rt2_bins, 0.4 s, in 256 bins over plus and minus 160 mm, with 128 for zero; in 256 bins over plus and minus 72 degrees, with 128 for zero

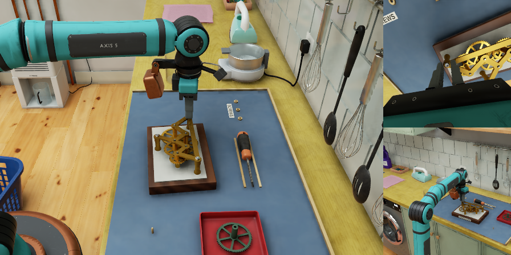R 682 135 104, 0 0 -100, -8 -100 0, 17. Camera 654 -714 694, 3 79 -61, 100 -4 1

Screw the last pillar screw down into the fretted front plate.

0 128 127 128 128 128 129 215
